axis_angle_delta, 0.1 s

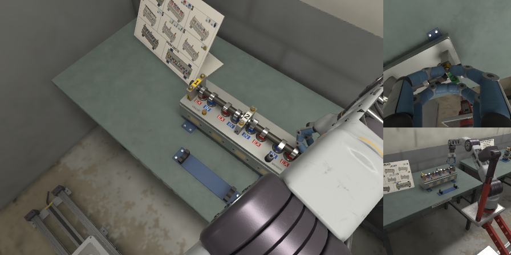R 914 -111 1058, -18 8 -98, -41 -91 0, 7, tips 18 -11 130, 18 12 131, -18 5 129, -18 -5 129. Base. Camera 558 0 1639, 31 29 -91, 65 -76 -1

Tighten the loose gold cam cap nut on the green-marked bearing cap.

position: 0.6 0.8 -0.1; rotation: 0.00 0.00 -1.00 30.5; gripper: 0.0; thumb: 0.1 2.1 -1.7; index: 0.0 -3.3 -2.9; middle: 0.0 -2.9 -2.7; ring: 0.0 2.8 -2.6
base: 0.0 0.0 0.0
